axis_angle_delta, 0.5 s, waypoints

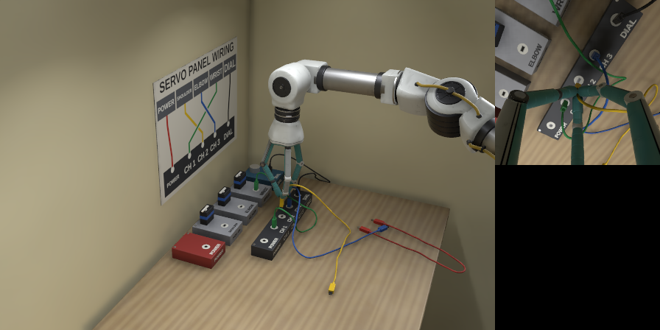R 710 -554 859, 1 0 -100, -98 19 -1, 1, tips 0 -7 200, 6 4 199, -6 4 199. Base. Camera 523 706 1587, 19 -87 -46, -98 -22 1

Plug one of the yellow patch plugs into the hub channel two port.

position: 0.0 0.0 -1.2; rotation: -0.19 0.98 0.09 0.8; gripper: 0.0; thumb: 0.0 1.2 -0.5; index: -1.0 -0.9 -0.5; middle: 1.1 -0.8 -0.5
base: -0.1 0.0 0.0
